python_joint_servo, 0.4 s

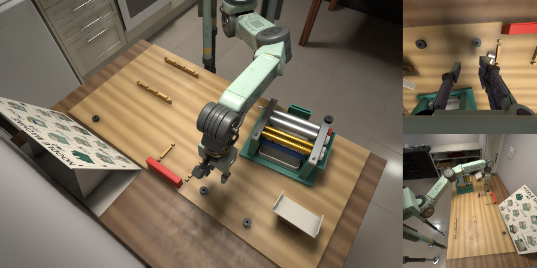R joints -24 113 98 51 67 98 6, 874 -28 107, -1 0 -100, -55 -84 0, 39. Torso joints 587. Base. Camera 1196 -12 795, -54 -9 -83, -12 99 -3
arm.servo_j([-0.419, 1.966, 1.713, 0.897, 1.176, 1.716, 0.106])
arm.gripper.move(0.039)
torso.move(0.587)
base.move(0.000, 0.000, 0.000)

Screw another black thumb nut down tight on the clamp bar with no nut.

arm.servo_j([-0.291, 1.906, 1.776, 0.775, 1.197, 1.673, -0.195])
